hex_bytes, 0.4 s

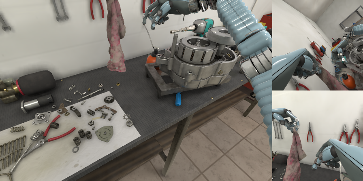R 55 170 609, -59 75 -29, -57 -14 81, 15, tips 17 61 127, 16 116 128, 7 70 81, -9 63 72, -20 61 63. L -94 57 580, 24 93 29, -61 37 -70, 0, tips 18 -82 125, 17 -97 128, 6 -58 80, -9 -58 63, -21 -61 52. Head -19 41. Camera 1356, 0 66 75, 100 0 0

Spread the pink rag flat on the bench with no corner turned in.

8187AE8388C497C7DFDEF8008008008008008008008008008008008008008008008C082573A7B179D94CFFF800800800800800800800800800800800800800800800800800
